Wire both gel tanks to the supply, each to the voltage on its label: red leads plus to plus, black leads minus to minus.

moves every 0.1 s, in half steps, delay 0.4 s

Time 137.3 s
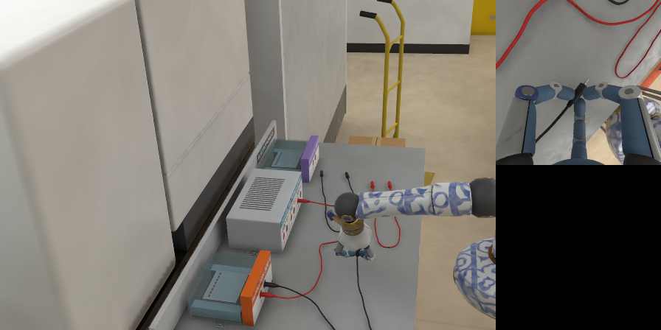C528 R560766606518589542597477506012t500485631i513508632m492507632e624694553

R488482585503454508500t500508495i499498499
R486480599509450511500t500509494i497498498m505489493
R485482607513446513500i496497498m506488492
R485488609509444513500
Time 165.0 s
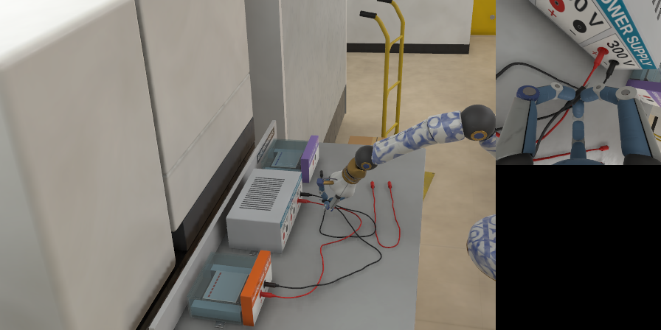C528 R543764671454580538523470593010t500486632i510507631m488507632e639676620

R444512442500474506500
R446510474500484502500
R456506501
R475502510
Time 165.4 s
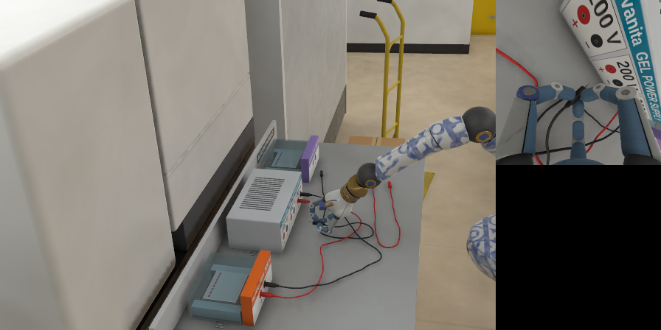C528 R533767646440577523494467594010t500486632i510507631m488507632e640677617

R492500505t500507495i499501501m508491492
Rt500506496i500501501m507492493
hold
R500498502
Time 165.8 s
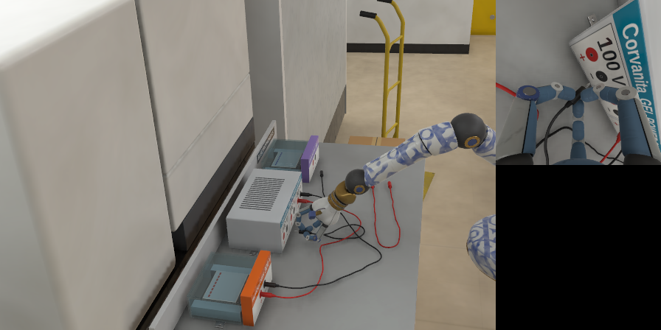C528 R522769641437576517485467593010t500486632i510507631m488507632e633682620

R496496506500500502500m508491492
R489494509
R488494507
R488496505
R488498503
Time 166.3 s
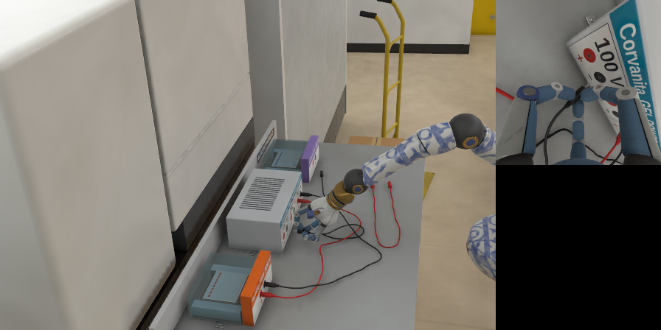C528 R522769642437576517486467593010t500486632i510507631m488507632e633683621

R488498501
R492500501
R496502504
R498504506
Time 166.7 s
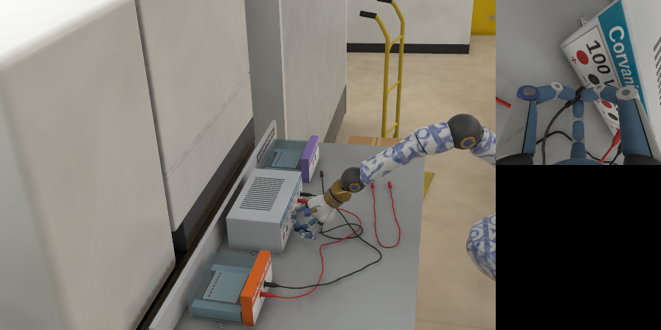C528 R520768643436575517486467593010t500486632i510508631m488507632e631684622

R496502506
R496500504500500502500
R498500502500500504500
hold
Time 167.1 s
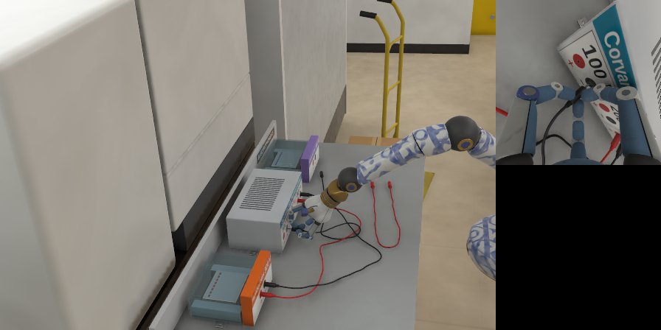C528 R518768643436575517486467593010t500486632i510508631m488507632e630685623

hold
hold
hold
R498498498502500500500t500507495i499498500m509491491
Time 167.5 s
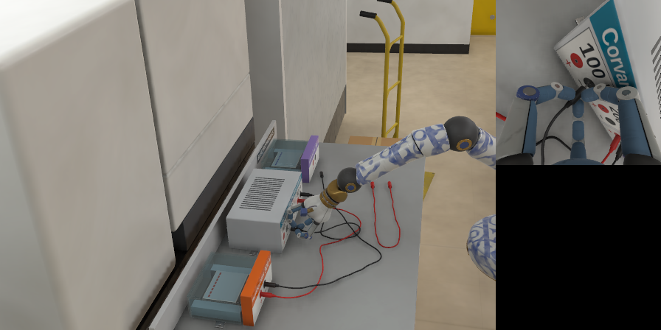C528 R517768644435574517486467593010t500486632i510508631m488506632e630686624

Rt500510493i495496497m512489488
R498498500502500502500i494496497
R498498500
R496498500502500504500i496498499
R494498502502500506500t499511492i497498499m513488487
R494498502501500508500t499512491i496498499m515488485
